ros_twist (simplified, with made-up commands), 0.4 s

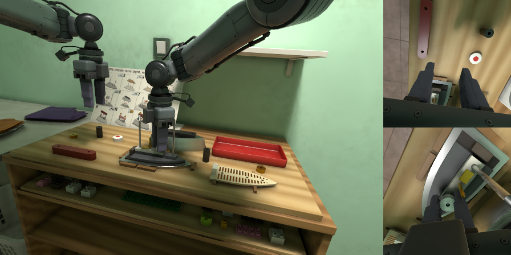R 314 -3 74, 0 0 -100, 70 71 0, 24. L 323 221 179, 0 0 -100, 100 2 0, 42. Base. Camera -204 -221 321, 92 22 -31, 25 -97 7

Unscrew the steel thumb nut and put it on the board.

right_twist: {linear: {x: 0.002, y: 0.002, z: 0.001}, angular: {x: 0.00, y: 0.00, z: -1.14}}
right_gripper: {position: 0.035}
left_twist: {linear: {x: 0.000, y: 0.000, z: 0.000}, angular: {x: 0.00, y: 0.00, z: 0.00}}
left_gripper: {position: 0.042}
cmd_vel: {linear: {x: 0.000, y: 0.000}, angular: {z: 0.000}}
